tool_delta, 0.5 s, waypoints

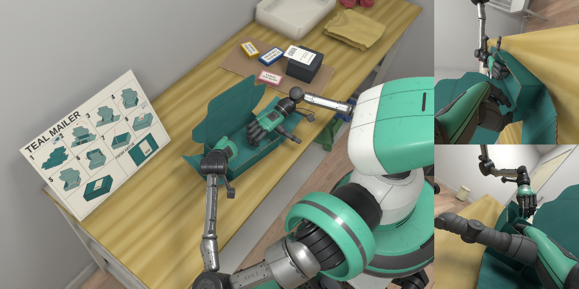R 174 1159 840, -33 89 -31, -69 -45 -57, 67, tips 122 1 31, 23 80 105, 5 84 111, -13 79 106, -32 69 91. L 18 1074 734, -39 78 49, -80 -1 -60, 16, tips 14 -37 123, 20 -60 124, 4 -76 126, -12 -77 122, -28 -79 109. Base. Camera 1149, 1 81 59, 100 -1 0

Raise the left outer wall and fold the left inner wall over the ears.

R501496509499502501499t500500500i499501502m500500500r500500500l499501501 L490591449511538464532t501520501i502482501m500495499r500494500l500495500 B500500500
